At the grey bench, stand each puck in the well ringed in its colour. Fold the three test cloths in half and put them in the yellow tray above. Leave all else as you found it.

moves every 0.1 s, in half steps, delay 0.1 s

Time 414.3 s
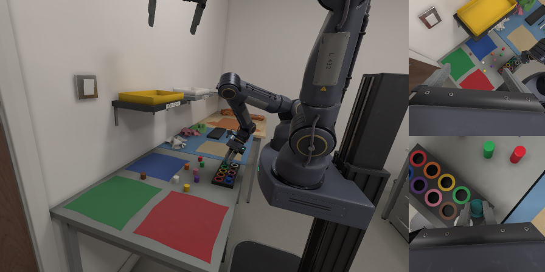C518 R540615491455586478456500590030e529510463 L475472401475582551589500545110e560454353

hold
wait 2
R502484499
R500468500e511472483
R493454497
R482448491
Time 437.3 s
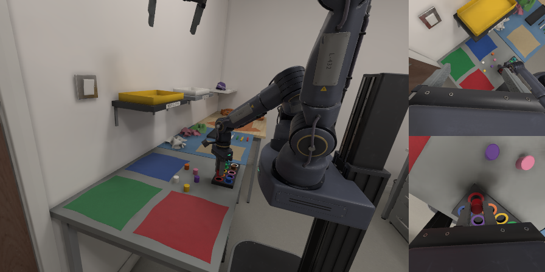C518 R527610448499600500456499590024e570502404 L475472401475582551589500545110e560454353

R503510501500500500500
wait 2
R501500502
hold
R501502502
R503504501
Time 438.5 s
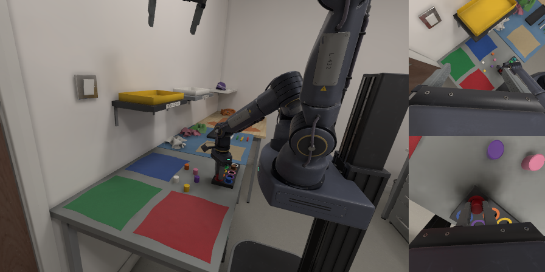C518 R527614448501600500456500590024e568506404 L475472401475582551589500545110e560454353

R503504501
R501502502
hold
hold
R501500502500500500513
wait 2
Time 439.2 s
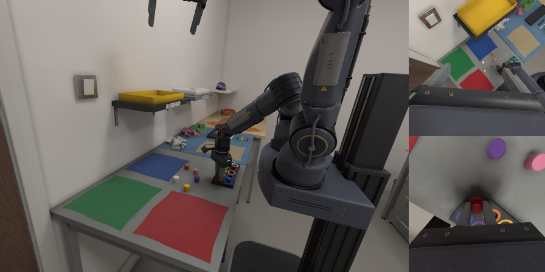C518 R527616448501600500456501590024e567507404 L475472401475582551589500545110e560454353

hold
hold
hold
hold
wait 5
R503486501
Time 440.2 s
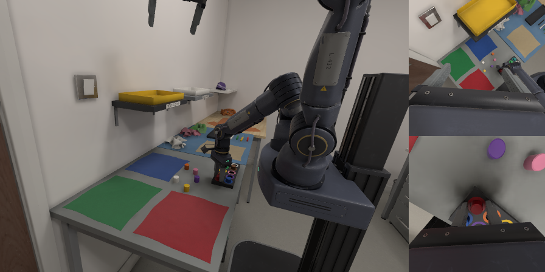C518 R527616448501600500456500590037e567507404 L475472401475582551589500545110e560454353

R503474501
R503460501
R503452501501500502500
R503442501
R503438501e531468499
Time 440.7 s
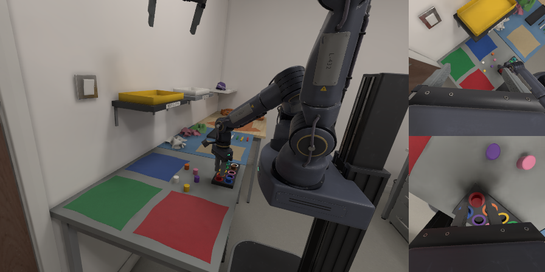C518 R527607448500600500456500590037e570502404 L475472401475582551589500545110e560454353

R503444501e524474501
R501454502e520478501
R501468502e514484503
R501478502e510490501
Re504496499
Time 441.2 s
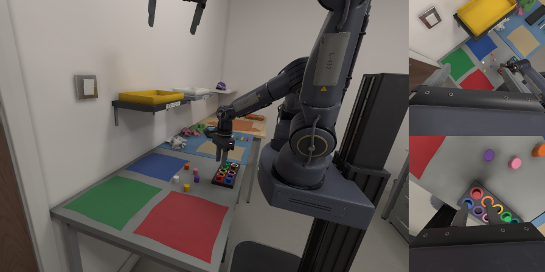C518 R527595448500600500456499590037e577495404 L475472401475582551589500545110e560454353

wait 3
R503498501
hold
R503500501498500501500
R500504500497498502500
R493510497495494503500
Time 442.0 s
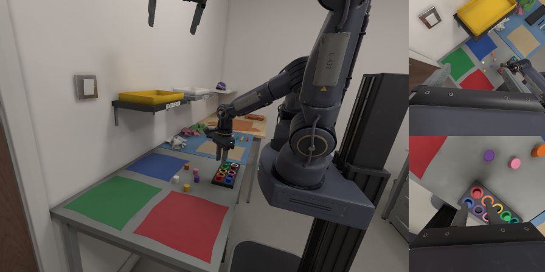C518 R527595448500600500456500590037e577494404 L475472401475582551589500545110e560454353

R486516493494490506500e481490515
R481522489492486510500e473482525
R476526485489482512500e465476535
R472528483487480516500e459476544
R466528482489480519500e457474550
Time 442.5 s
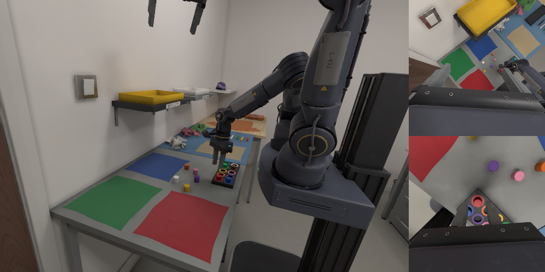C518 R522600445494600493447502585037e571491409 L475472401474582551589500545110e560454353

R465526483491480523500e455470559
R462524482492480524500e452470568
R462518487497482524500e451470578
R463510491501486523500e455470585
R465504497504488521500e458470593
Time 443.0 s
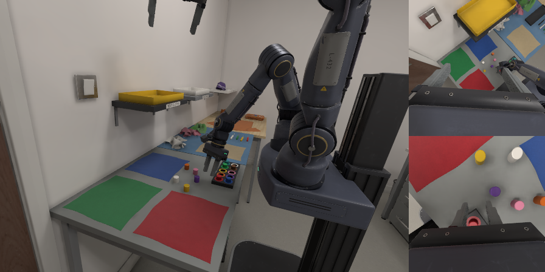C518 R514606441479596484434498575037e559484426 L475472401474582551589500545110e560454353

R467500505508490516500e461474600
R465494516512496511500e462478609
R461490531515508504500e465490614
R460490545515518497500e467498613
R463488553513526491500e472506610
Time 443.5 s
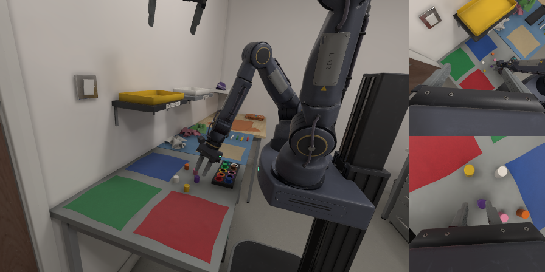C518 R503607443467594491431483570037e549478452 L475472401474582551589500545110e560454353

R477488559511530483500e476512612
R484482556507528478500e485512604
R496478548502524477500e493514591
R503474541499520477500e499512585
R509474535497516478500e503512573
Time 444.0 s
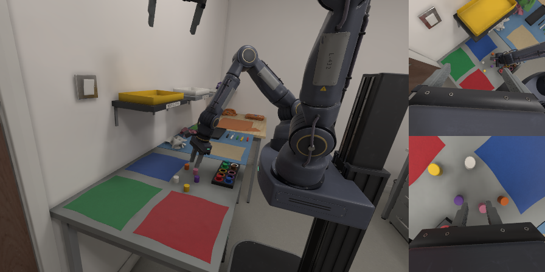C518 R496603456480598505447485583037e544480478 L475472401475582551589500545110e560454353

R509472528494514480500e505512562
R510474522492510481500e505510552
R509478518493508486500e505508540
R508484512495506489500e503506527
R506492506e502506513
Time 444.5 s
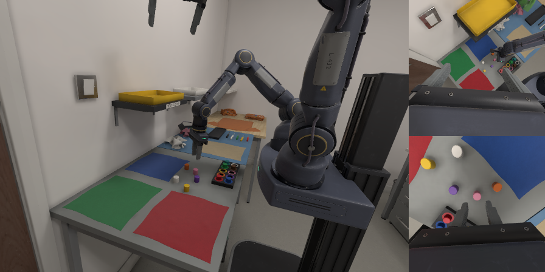C518 R498596463497600501455498589037e546482493 L475472401475582551589500545110e560454353

R504496502
hold
hold
R503502501500500500507
R503514501
R503528501
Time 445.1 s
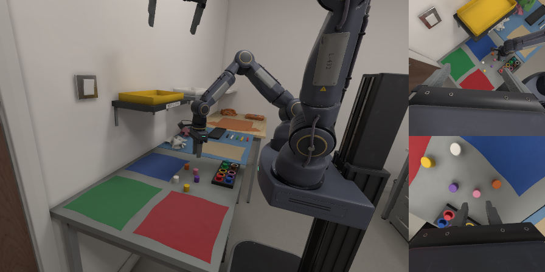C518 R499595464500600500456500590037e546483495 L475472401474582551589500545110e560454353

R500544500
R500556500
R503562501
R503562501
R503552501
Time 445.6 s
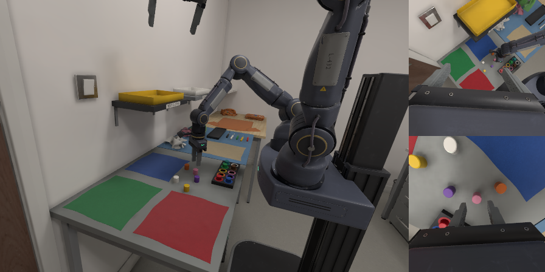C518 R499607464500600500456500590044e541489493 L475472401475582551589500545110e560454353

R502544499
R501528502
R501518502
R503508501
hold
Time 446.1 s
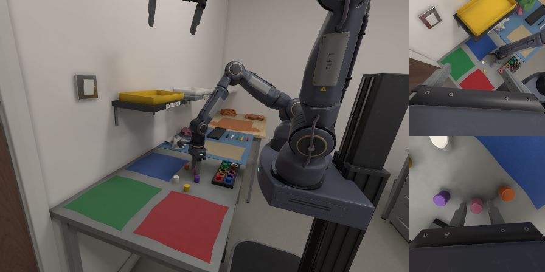C518 R499618464500600500456500590044e537496491 L475472401475582551589500545110e560454353

hold
R500498500500500500475
hold
hold
R503498501
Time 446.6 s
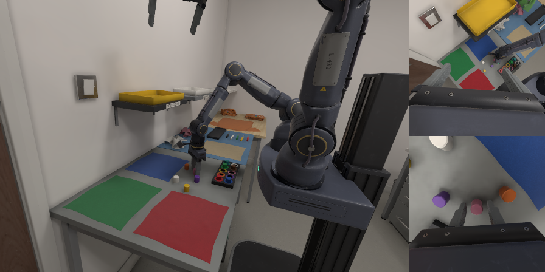C518 R499618464500600500456500590044e536496491 L475472401475582551589500545110e560454353

hold
hold
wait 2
R503486501
R503470501
R503454501
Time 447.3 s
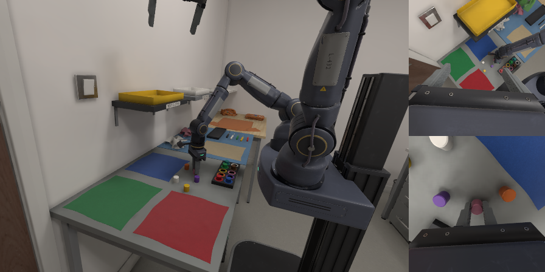C518 R499617464500600500456500590024e537496491 L475472401475582551589500545110e560454353

R510446501
R534448501
R560456504
R583476505
R590490505
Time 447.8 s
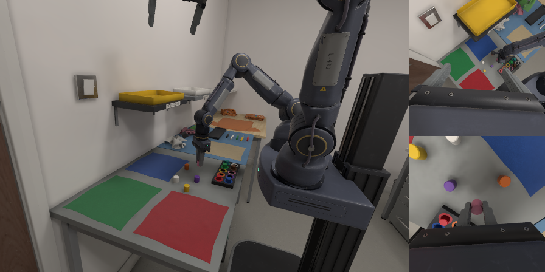C518 R505605464500600500456500590024e544485493 L475472401475582551589500545110e560454353

R594498505
R595500506e526468495
R594500505
R594500505
R587504505
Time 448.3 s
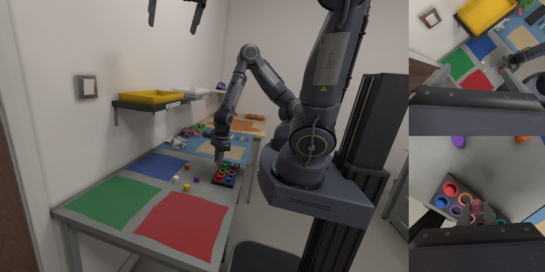C518 R529604465500600500456500590024e552475491 L475472401475582551589500545110e560454353

R574512504
R552524502
R532532501
R513530501500498500500
R506522501
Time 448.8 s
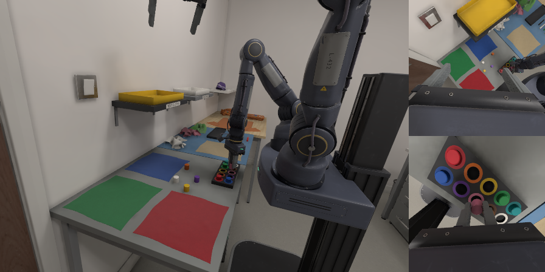C518 R544608466500600500456500590024e551473478 L475472401475582551589500545110e560454353

hold
hold
R501500502
hold
hold
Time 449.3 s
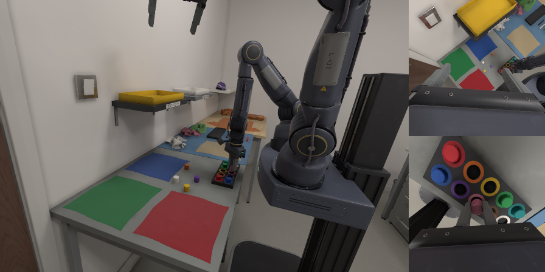C518 R545612466500600500455500589024e549475472 L475472401475582551589500545110e560454353

R503500501
R502504499500502500500
R502508499
R502510499
R503510501
R503510501
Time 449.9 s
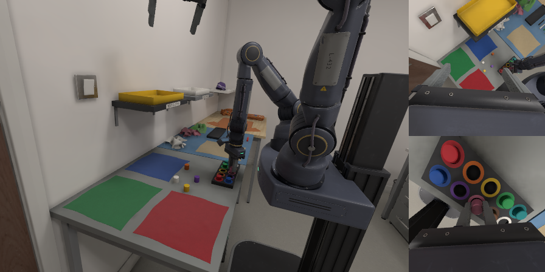C518 R545613466500600500456500590024e547477470 L475472401475582551589500545110e560454353

R503510501
R503510501
hold
R502502499
hold
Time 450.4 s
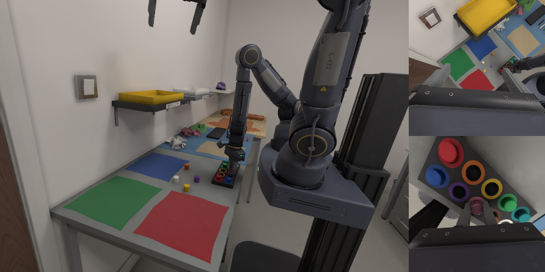C518 R545616466500600500456500590024e545479466 L475472401475582551589500545110e560454353

hold
R501500502
hold
R503500501500500500513
hold
hold
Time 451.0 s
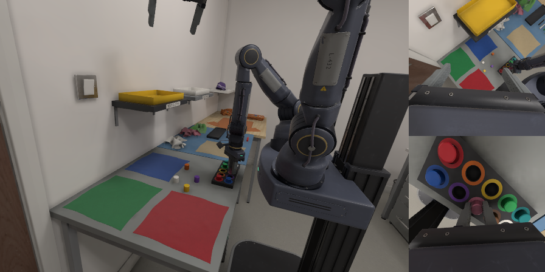C518 R545616466500600500456500590024e545479466 L475472401475582551589500545110e560454353

hold
hold
hold
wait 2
R501484502
R501468502
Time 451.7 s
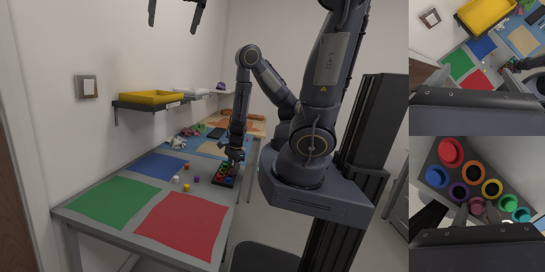C518 R545616466500600500456500590037e545479465 L475472401475582551589500545110e560454353

R494454502498500501500
R481448503
R453460509
R425474514500500500505
R407490516
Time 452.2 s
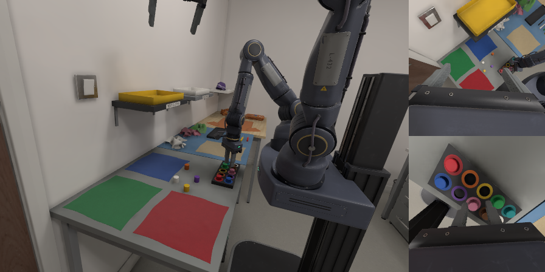C518 R538605467500600500456500590037e553472486 L475472401474582551589500545110e560454353

R398496517500500500509
R397500515
R396500516
R396500516
R396500516
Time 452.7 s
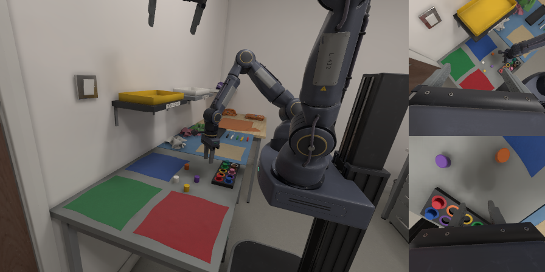C518 R511605471500600500456500590046e549481498 L475472401474582551589500545110e560454353

R398504517
R407510516
R431526512
R454542507
R481550503e476548499
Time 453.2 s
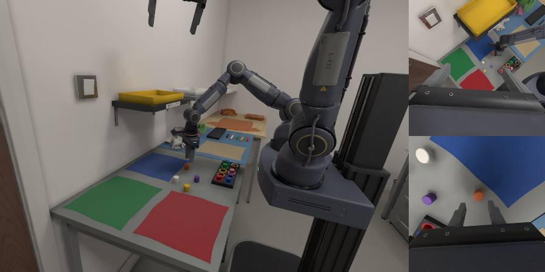C518 R488609475501600500456501590046e540494500 L475472401474582551589500545110e560454353

R494544502
R501532502
R503520501
hold
hold
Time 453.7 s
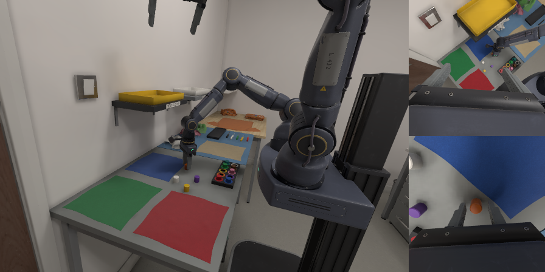C518 R487618475500600500456500590046e536503500 L475472401474582551589500545110e560454353

hold
R502500499500500500473
hold
hold
hold
hold
